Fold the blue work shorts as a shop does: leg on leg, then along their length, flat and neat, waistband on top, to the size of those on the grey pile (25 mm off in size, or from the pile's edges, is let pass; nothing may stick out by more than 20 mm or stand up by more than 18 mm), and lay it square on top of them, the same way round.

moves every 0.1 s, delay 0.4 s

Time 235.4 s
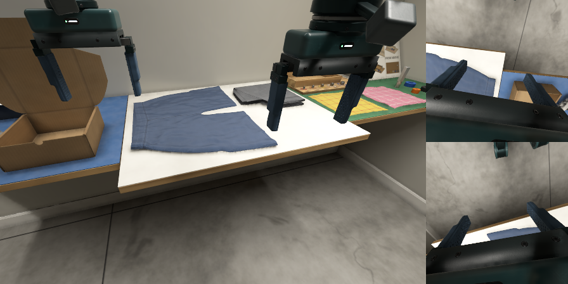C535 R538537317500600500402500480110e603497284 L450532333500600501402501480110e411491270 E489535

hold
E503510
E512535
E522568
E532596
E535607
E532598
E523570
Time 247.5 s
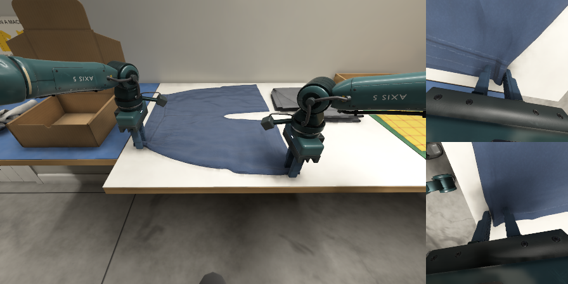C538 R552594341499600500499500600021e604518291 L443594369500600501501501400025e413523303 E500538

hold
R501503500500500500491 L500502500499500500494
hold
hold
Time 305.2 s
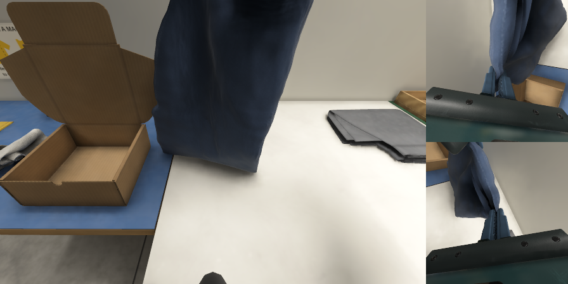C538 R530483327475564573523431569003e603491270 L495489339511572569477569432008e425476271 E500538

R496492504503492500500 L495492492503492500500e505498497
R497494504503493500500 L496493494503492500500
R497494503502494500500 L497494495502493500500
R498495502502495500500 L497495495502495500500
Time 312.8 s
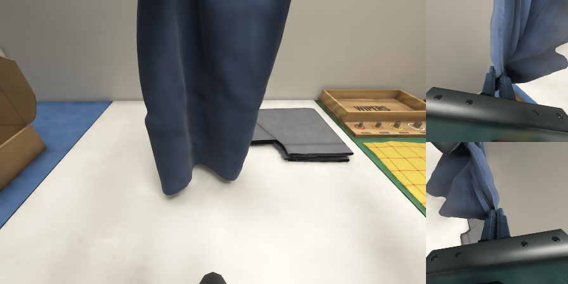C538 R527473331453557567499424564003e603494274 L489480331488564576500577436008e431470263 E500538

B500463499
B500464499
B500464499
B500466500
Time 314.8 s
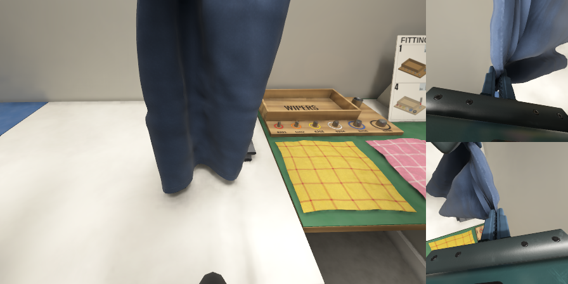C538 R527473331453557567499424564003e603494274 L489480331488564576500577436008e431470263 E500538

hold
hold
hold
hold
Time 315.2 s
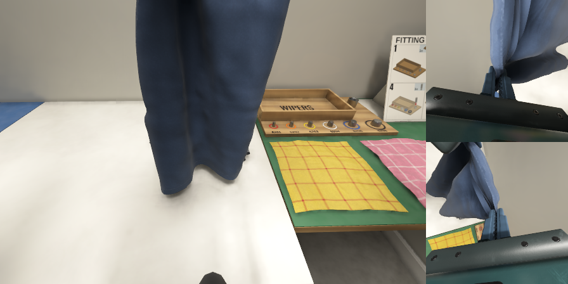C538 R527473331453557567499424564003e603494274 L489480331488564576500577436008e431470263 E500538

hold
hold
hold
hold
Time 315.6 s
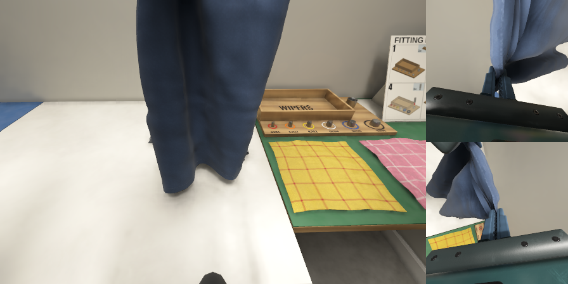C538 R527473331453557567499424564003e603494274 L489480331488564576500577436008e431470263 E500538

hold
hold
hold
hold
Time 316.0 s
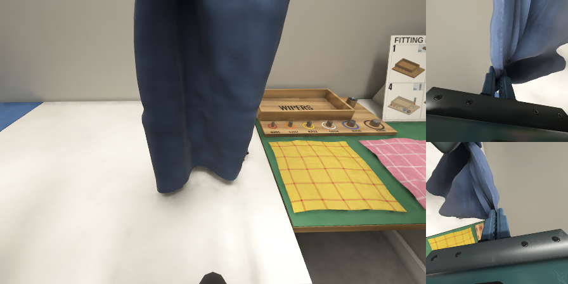C538 R527473331453557567499424564003e603494274 L489480331488564576500577436008e431470263 E500538

hold
hold
hold
hold
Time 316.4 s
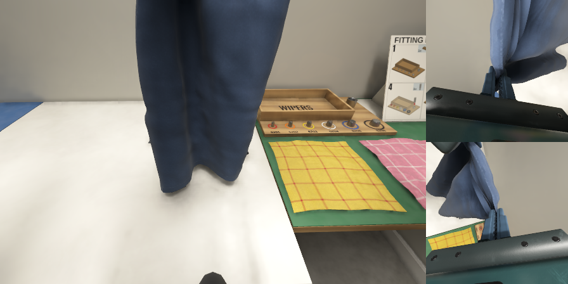C538 R527473331453557567499424564003e603494274 L489480331488564576500577436008e431470263 E500538

hold
hold
hold
hold
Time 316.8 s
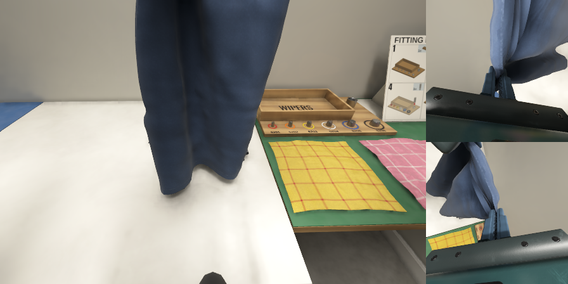C538 R527473331453557567499424564003e603494274 L489480331488564576500577436008e431470263 E500538

hold
hold
hold
B496500500
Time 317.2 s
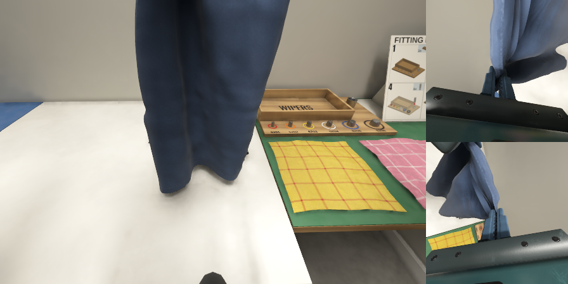C538 R527473331453557567499424564003e603494274 L489480331488564576500577436008e431470263 E500538

B487498501
B475496501
B464494501
B454493502
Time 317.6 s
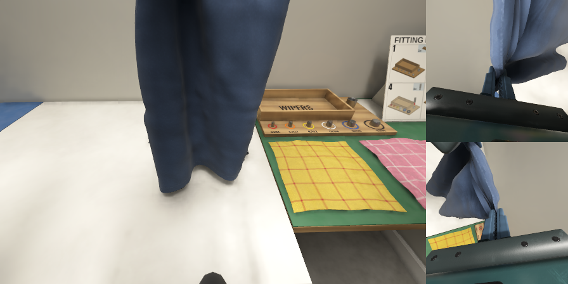C538 R527473331453557567499424564003e603494274 L489480331488564576500577436008e431470263 E500538

B446492503
B440491503
B437490503
B436490503
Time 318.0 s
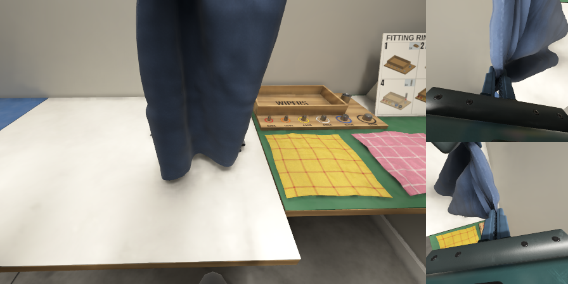C538 R527473332453557567499424565003e603494277 L489480331488564576500577436008e431470265 E500538

B437490503
B439491502
B445491502
B452492502
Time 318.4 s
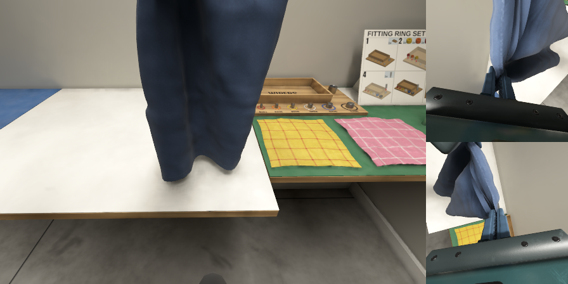C538 R527473331453557567499423564003e603494278 L489479331488564576500577436008e431470267 E500538

B461494502
B471496502
B482498501
hold
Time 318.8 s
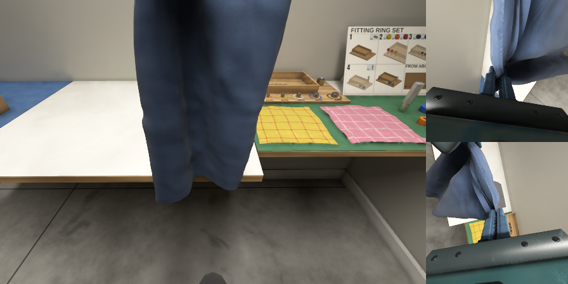C538 R527473331453557567499423564003e603494277 L489479331488563576500577436008e431470266 E500538

L500501502
hold
hold
hold
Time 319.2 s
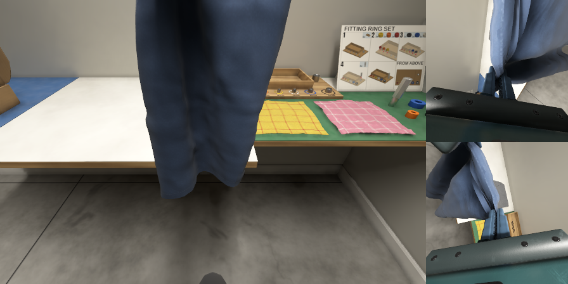C538 R527473331453557567499423564003e603494275 L489479331488563576500577436008e431470264 E500538

hold
L500500500
hold
R499502498 L499502499500500500500
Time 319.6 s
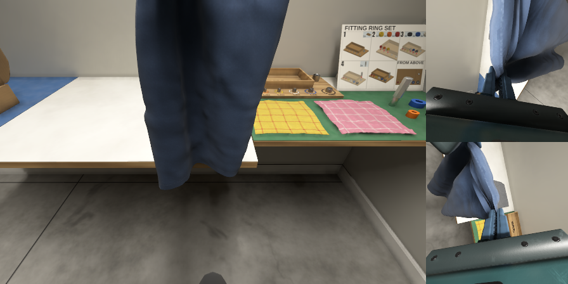C538 R527473331453557567499424564003e603494274 L489480331488564576500577436008e431470263 E500538

R497504497 L497505497
R496506496 L496508496
R496508496 L495509495e491504504
R495511495499500501500 L494511494499500500500e489506508
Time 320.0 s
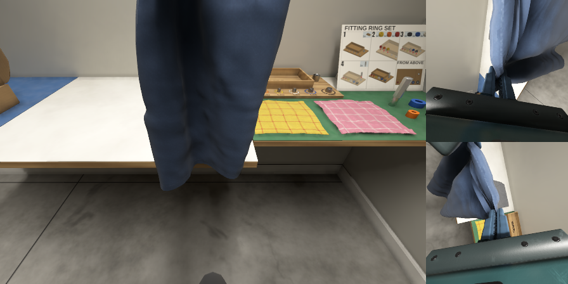C538 R527473331453557567499424564003e603494274 L489480331488564576500577436008e431470263 E500538

R494513494 L494513494e489505506
R493515493499500500500 L493514493499499500500
R493517492 L492516492499499500500
R492519493499499500500 L492518493
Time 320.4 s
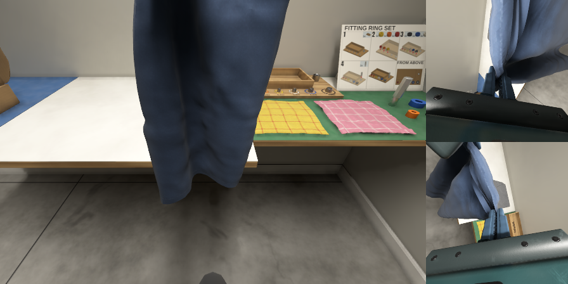C538 R525476330453557567500424564003e604495274 L488483329488564576500577436008e428471264 E500538

R492521494498499500500 L492521494498500500500
R493523496 L493524496
R493525498498500500500 L493525498498500500500
R494528499 L493526499
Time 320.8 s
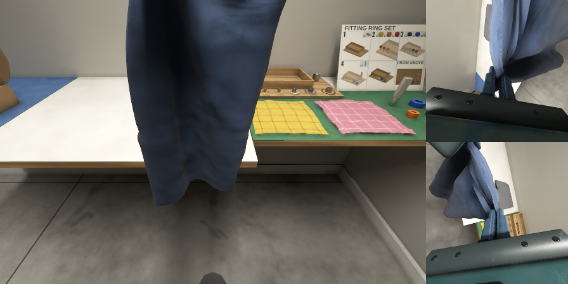C538 R522483327453558567500424565003e606497274 L485490327488565575500576435008e423473265 E500538

R494529500498500500500 L494528500498499500500
R494529500e504507501 L495530501
R495530500498500499500e504506501 L494530501498500500500e493505503
R495530500e504508503 L494529500
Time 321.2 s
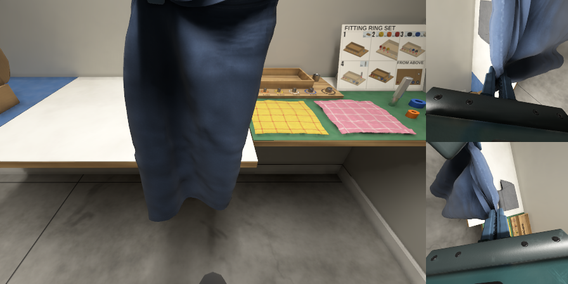C538 R519494325452559565500426568003e608500275 L481501325488567573500574433008e417475266 E500538

R495530500498500500500e504509504 L495529500498500500500
R496531500e504510503 L496530501498500500500
R496530501498499500500e503510504 L496530501498500500500
R496530501498499500500e503510504 L496530500
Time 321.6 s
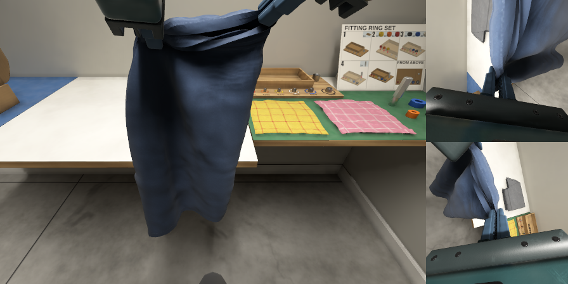C538 R516507326453561563499428569003e610503276 L479514326487569571500572431008e414478268 E500538

R497530501498500500500 L496530500498500500500
R498530500 L497530501
R497530501498500500500 L497530502498500500500
R498530502 L498530502
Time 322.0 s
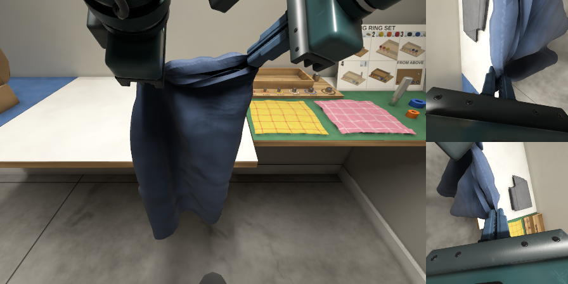C538 R514520326452563561499430571003e611507278 L477527326487571570500570429008e412481271 E500538

R498530503498500500500 L498530503499499500500
R498532504 L498530504498500500500
R498533506498500500500e500510506 L498532506498500500500e504509512
R498533508 L498533508498500500500e505509513
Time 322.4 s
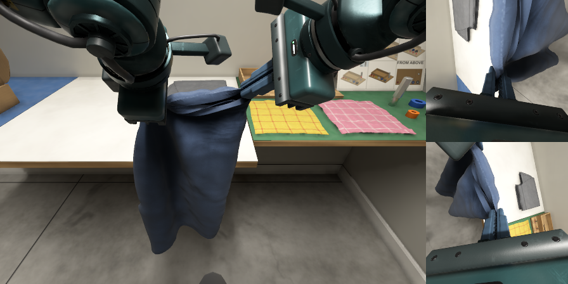C538 R513534327453564560499432573003e612512280 L476541327488573568500568427008e411484275 E500538

R498532509498500500500 L499532509
R498532511 L498531511499500500500
R499529513499500500500 L498529512499500500500
R500525514499499500500 L499525513499500500500
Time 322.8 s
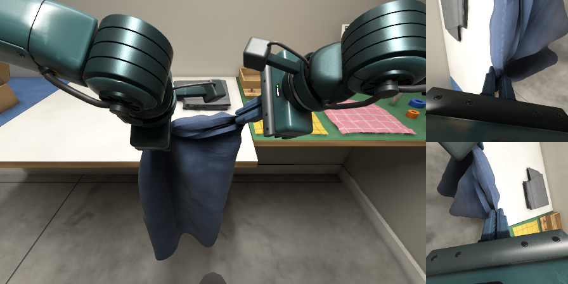C538 R512548329453566558500434575003e612517283 L475555329487574566500567425008e412488281 E500538

R500522515 L500521514499500500500
R500518517 L500517516
R500514520 L499514518
R500512525e493503507 L499511521e504507507
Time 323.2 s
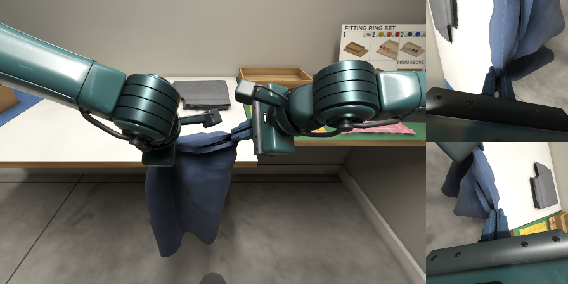C538 R512561335453567557499435576003e611523286 L474568334487575564500565424008e414494288 E500538

R500512529 L500509523501500500500e505506507
R500510533501500500500 L500508526502500500500e505508507
R500510535502501500500 L500506529
R500508536 L500503530502500500500
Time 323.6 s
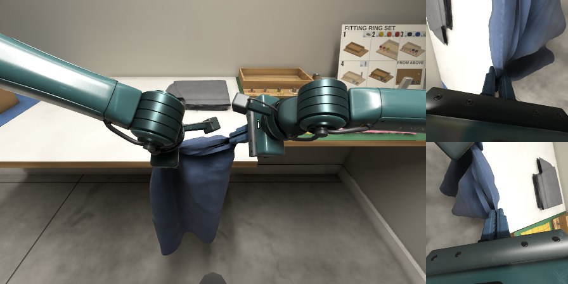C538 R511568343452567556499435576003e610528289 L474575342487576564500564423008e416499293 E500538

R500505534502500500500 L500501529
R500503532503500500500 L500500529503500500500
R500501531504500500500 L500498528504500500500
R501500529504500500500 L500498528504500500500
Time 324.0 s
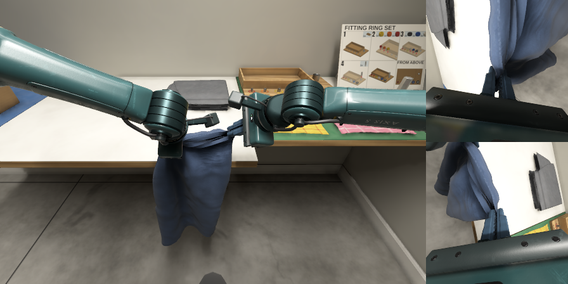C538 R511573358453567558499434575003e605530293 L474579354487575565500565424008e418503296 E500538

R500500528504500500500e489499507 L500498528504500499500
R500500527504500500500e489501507 L499498526505500499500
R500500524505500500500e491504506 L500498523505500500500
R501500522505500500500 L500499521505500500500
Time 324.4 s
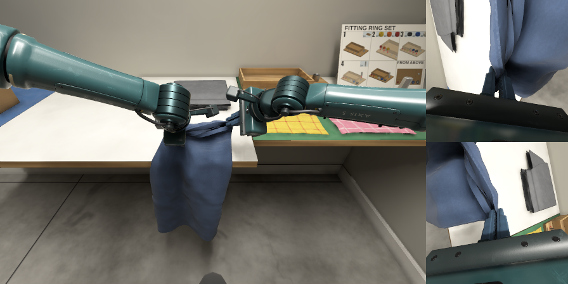C538 R511574372452564560499431573003e600532297 L474579366487572568500568427008e420507299 E500538

R501500520504500500500 L500499520505500500500
R500500518504501500500 L499499518505500500500
R500500516504501500500 L500499515504500500500
R501500513503500500500 L500499513504501500500e500510504
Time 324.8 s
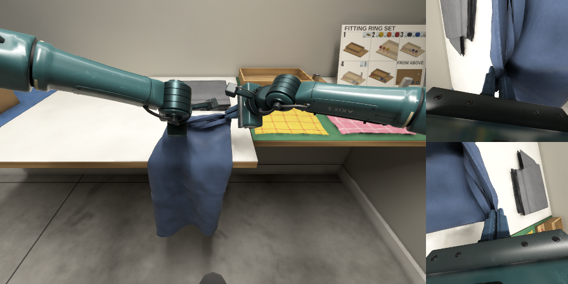C538 R511575383452560564499427568003e596534300 L474579377487568572501573431008e423510301 E500538

R500499511503500500500 L500499512503500500500e499512504
R500499509 L499499510503500500500
R501499507502500500500 L500499507
R500499504 L500500504502500500500
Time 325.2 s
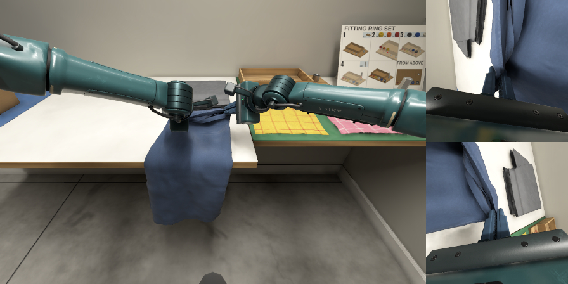C538 R511575390452557567500423564003e592536302 L474578384487564576501577436008e425513303 E500538

hold
hold
hold
R502499506501501499500 L501499504501500500500
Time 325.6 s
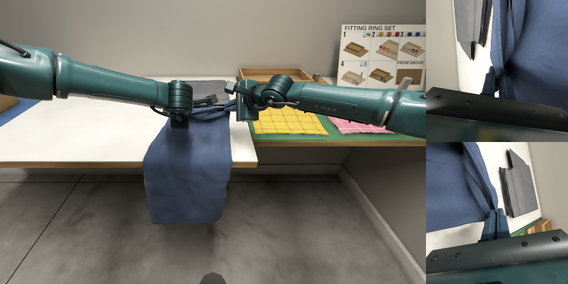C538 R511574394452555569499421562003e590536303 L474578388487562578500578438008e425516304 E500538

R504499512502501499500 L501499508502500500500
R504499514503500500500 L501499511503500500500
R504499514503500500500 L502499513504500500500
R504499514503501500500 L502499512503500500500
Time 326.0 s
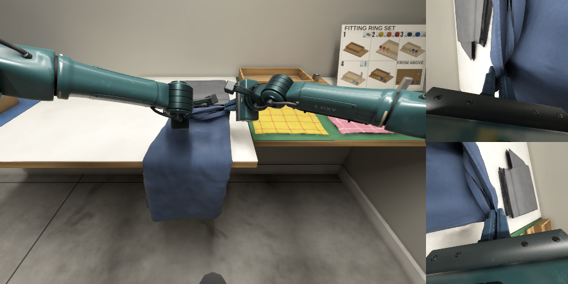C538 R511574394452554569500421562003e590536303 L474578388487561578501579438008e425516304 E500538

R504500512503501500500 L501499510503500500500
L500499506
hold
hold
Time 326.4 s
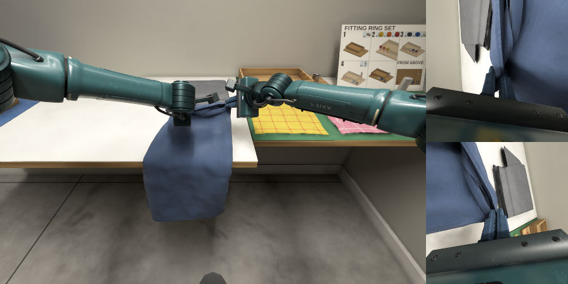C538 R512573400452552571499419559003e588537305 L475578393487558580501581441008e427518305 E500538

hold
B501500500
B505500500
L499500501 B513500500
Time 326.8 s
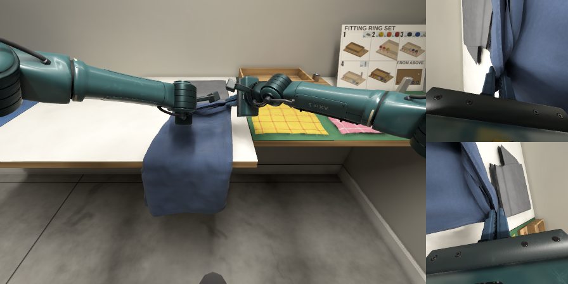C538 R512574402453550572500418557003e586538305 L475577395487557581501582443008e429519306 E500538

B524500500
B535500500
B544500501
R501501502 B552501501
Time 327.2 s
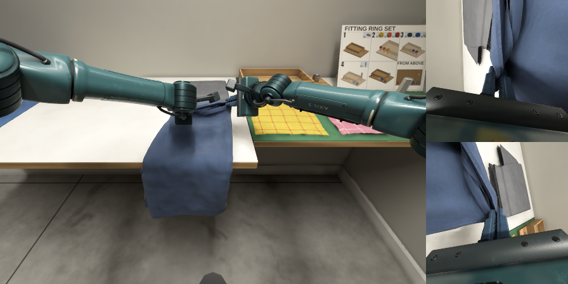C538 R512573402453550572500418557003e586538305 L475577395487557581500582443008e429519306 E500538

B558501501
B562500501
B566500501
R502500501 B568500500
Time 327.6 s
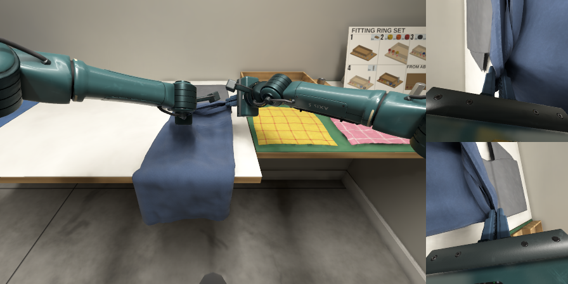C538 R513573402453550572500418557003e587538302 L475577395487557581500582443008e429519303 E500538

B566501500
B563501501
B559501501
B553500501
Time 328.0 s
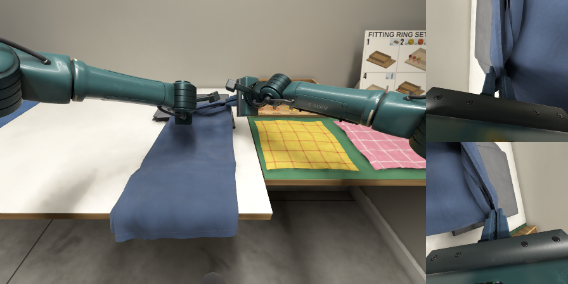C538 R512574402453550572500418557003e586538301 L475577395487557581500582443008e429519302 E500538

B545500501
B536500500
B527500500
B517500500
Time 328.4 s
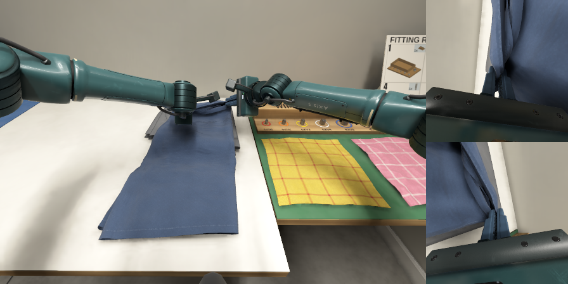C538 R512574402453550572500418557003e586538302 L475577395487557581501582443008e429519303 E500538

hold
hold
R500499499500500500500 L500499499 B500500500
hold
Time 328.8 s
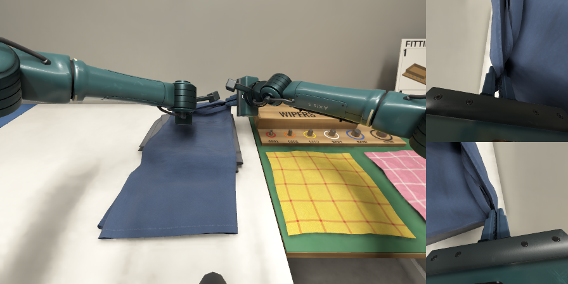C538 R512574402453550572500418557003e586538304 L475577395487557581501582443008e429519305 E500538

hold
hold
hold
hold
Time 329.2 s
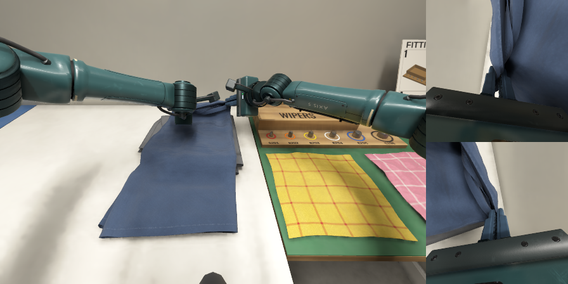C538 R512573402452550572500418557003e586538305 L475577395487557581501582443008e429519306 E500538

R502497502501500500500 L500498502
R502494504502500500500 L500496504502500500500
R503492507503501500500 L501493507503500500500
R503490508503501500500 L501491508503500500500
R503486510504500500500 L502488510504500500500
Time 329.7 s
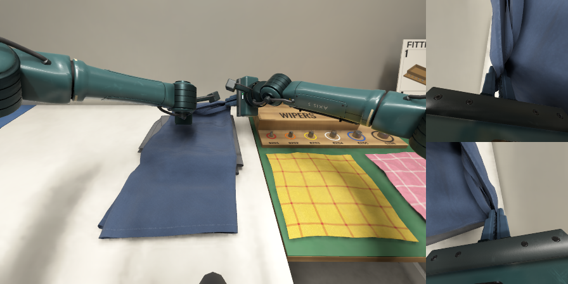C538 R512574402452551572500418557003e586538305 L475577395487557581501582443008e429519306 E500538

R504483511504500499500 L503485512505501500500
R504482512504501500500 L503484513505501500500
R503481511505501500500 L502482513505500500500
R503481510505501500500 L501482511504500500500
